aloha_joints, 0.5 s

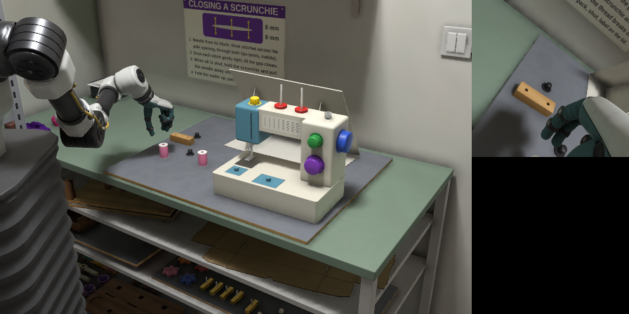R joints 35 -3 63 -25 -69 40, 621 -264 909, -1 0 -100, 81 -59 -1, 40, tips 15 19 124, 24 74 126, 6 74 125, -10 40 66, -22 39 60. Torso joints 431. Base. Camera -1001 -657 1570, 90 8 -42, 8 -100 -2
[0.617, -0.051, 1.095, -0.440, -1.206, 0.697, 0.41, 0.015, 0.019, 0.124, 0.024, 0.074, 0.126, 0.006, 0.074, 0.125, -0.010, 0.040, 0.066, -0.022, 0.039, 0.060, 0.431, 0.000, 0.000, 0.000]

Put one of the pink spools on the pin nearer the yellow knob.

[0.588, -0.030, 1.042, -0.438, -1.118, 0.729, 0.41, 0.015, 0.020, 0.125, 0.024, 0.074, 0.126, 0.006, 0.074, 0.125, -0.010, 0.040, 0.066, -0.021, 0.039, 0.060, 0.431, 0.000, 0.000, 0.000]
